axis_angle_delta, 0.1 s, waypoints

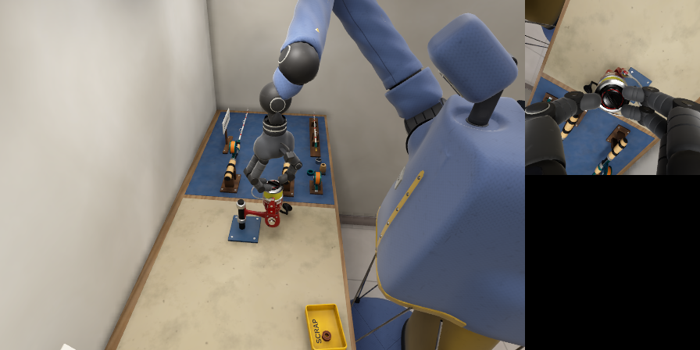R 494 31 198, 0 0 -100, 77 64 0, 29, tips 0 -28 159, 15 23 161, -15 24 161. Camera 327 718 781, 22 -76 -61, -96 -28 0

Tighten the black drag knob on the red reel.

position: 0.1 -0.1 0.0; rotation: 0.20 -0.06 -0.98 0.2; gripper: 4.8; thumb: 0.0 -0.9 0.0; index: 0.0 1.1 0.0; middle: 0.0 1.0 0.0
